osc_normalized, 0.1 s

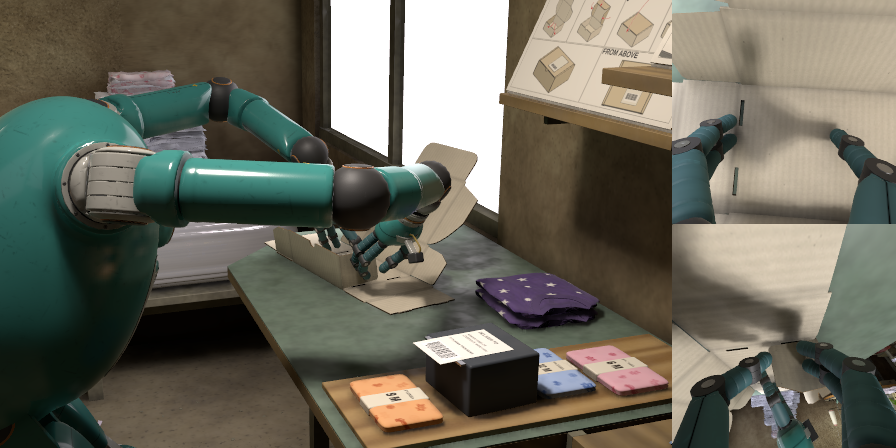R 553 -41 45, -18 56 -81, -98 -17 10, 29, tips 0 -22 144, 12 21 146, -12 28 147. L 566 135 21, 37 10 -92, 18 -98 -3, 103, tips 0 60 146, 12 -59 147, -12 -61 146. Base. Camera -74 -1456 571, 35 90 -27, 93 -36 0

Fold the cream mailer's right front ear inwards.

[-0.020, 0.078, -0.008, -0.018, 0.098, 0.003, 1.00, 0.000, 0.022, -0.009, 0.000, -0.021, -0.005, 0.000, -0.019, -0.007, 0.000, 0.000, 0.000, 0.000, 0.000, 0.000, -0.40, 0.000, 0.000, 0.000, 0.000, 0.000, 0.000, 0.000, -0.002, 0.006, 0.000, 0.000, 0.000]
